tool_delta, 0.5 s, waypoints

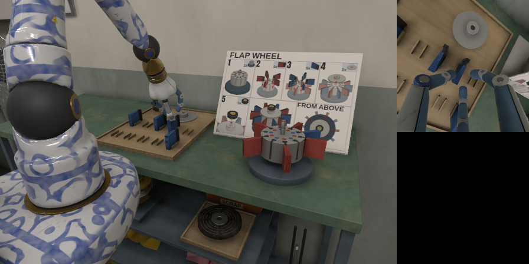R -107 327 863, 17 91 37, 92 0 -40, 33, tips 0 -24 146, 21 12 146, -21 13 146. Base. Camera 411, -2 43 90, 100 5 0

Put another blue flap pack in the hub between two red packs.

R487500532500499501486t500508500i494497500m506496500 B500500500
